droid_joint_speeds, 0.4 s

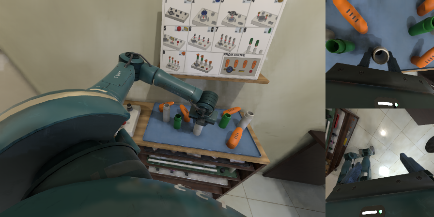R joints 89 92 -67 132 -75 106 -138, 283 -361 257, 0 0 -100, 0 -100 0, 110. L joints 91 50 -108 113 -120 75 95, 482 238 94, 35 17 -92, 42 -91 0, 41. Torso joints 415. Base. Head 49 41. Camera 84 64 531, 49 57 -66, 76 -65 0

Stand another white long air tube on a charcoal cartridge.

[0.01, -0.01, 0.01, 0.00, 0.01, 0.02, 0.01, 0.00, 0.23, 0.41, 0.01, 0.48, 0.19, 0.17, -0.02, 0.72, -0.005, 0.000, 0.000, 0.000, 0.00, 0.00]
